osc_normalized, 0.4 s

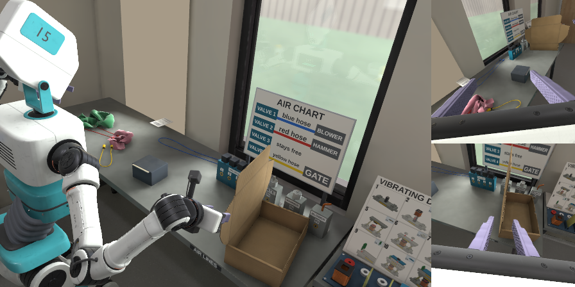R 216 -645 1072, 81 12 -57, 14 -99 0, 44. L 312 307 1133, 59 -74 -31, -79 -61 -4, 128. Base. Camera -375 -1052 1669, 71 52 -47, 62 -78 8

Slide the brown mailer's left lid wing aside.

[0.059, 0.011, -0.140, -0.001, 0.000, 0.003, 0.56, 0.000, 0.000, 0.000, 0.000, 0.000, 0.000, -1.00, 0.000, 0.000, 0.000]
